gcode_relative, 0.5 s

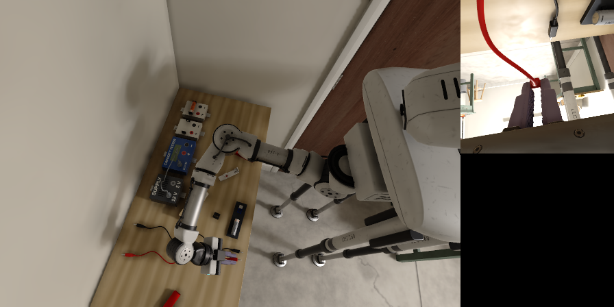R 540 232 105, -75 4 -65, -4 -100 -2, 11. Base. Camera 623 292 1036, -6 -45 -89, -100 -3 8

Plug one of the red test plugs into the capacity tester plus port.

G91 G1 X20.0 Y-16.6 Z133.7 A7.5 B-3.1 C-4.8 S0.0
